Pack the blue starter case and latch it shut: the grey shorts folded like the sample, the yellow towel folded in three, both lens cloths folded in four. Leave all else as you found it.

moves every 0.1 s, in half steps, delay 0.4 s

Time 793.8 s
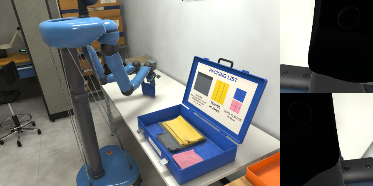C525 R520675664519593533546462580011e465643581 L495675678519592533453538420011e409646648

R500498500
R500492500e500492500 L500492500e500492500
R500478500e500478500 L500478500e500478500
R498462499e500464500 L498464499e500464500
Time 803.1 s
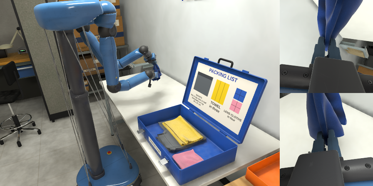C525 R524649659527538589596493474011e447624555 L525624669540568562409525532011e427614641

hold
hold
hold
R498500496497502501500
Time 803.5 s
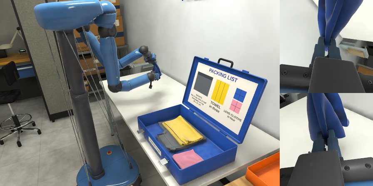C525 R524650661524530592597495476011e448624556 L525624669540568562408525532011e427614641

R496498492493502500500 L498496499
R493496486486504500500 L497494498502500501500
R492492480478506500500 L496494499
R491490477476506500500 L497494501502500501500
R490488476474508499500 L496494502503500502500
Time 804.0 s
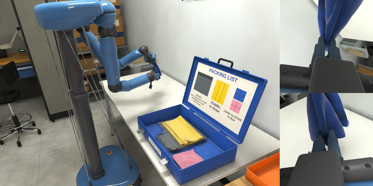C525 R524650661525531592597495476011e448624556 L525624669540568562409525532011e427614641

R490486479472510498500 L496496502
R494486481471510497500 L496496502503500499500
R495486482472510498500 L498498503503500499500
R495484487472510498500 L498498503502500501500
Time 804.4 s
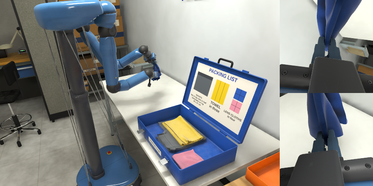C525 R523648657528543586596491473011e446623554 L524623669539568562408524532011e428614641

R497484491472508498500 L498500503494502501500
R497484493471508500500 L499502504487504501500
R498482496471508500500 L498504506480506501500
R497482498471506500500 L499504509474506499500
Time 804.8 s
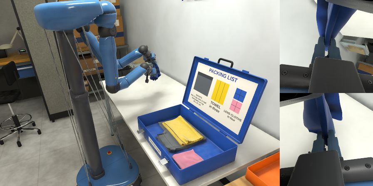C525 R521645652536561571593482468011e446623554 L524623670539566564408522533011e427614641

R494482501471506500500 L500506514471506500500
R495484504471506500500 L500504517471508500500
R494484505473508501500 L499504519472508498500
R494482505474508499500 L498504521474506499500
